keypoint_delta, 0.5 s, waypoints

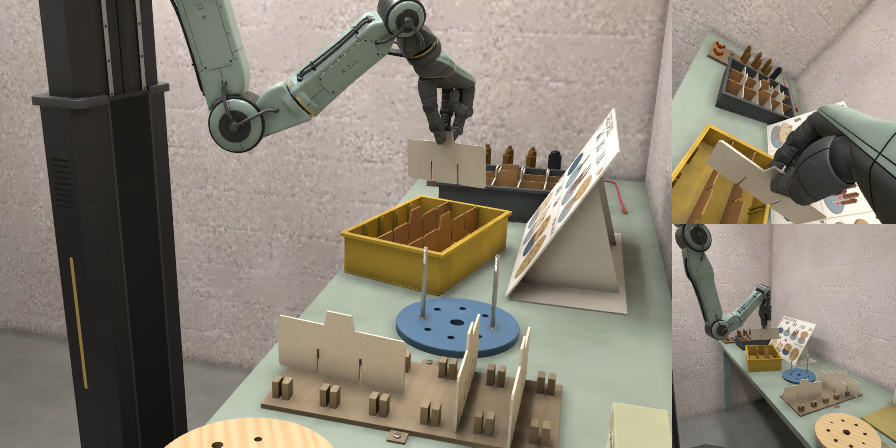R 207 286 1425, 9 100 -4, 73 -4 69, 0, tips 19 46 149, 30 64 150, 8 63 150, -13 52 67. Base. Camera 541, 0 31 95, 100 0 0

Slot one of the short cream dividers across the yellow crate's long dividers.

R518540560506500503498500509t501509497i499495498m500496498r500500500 B500500500
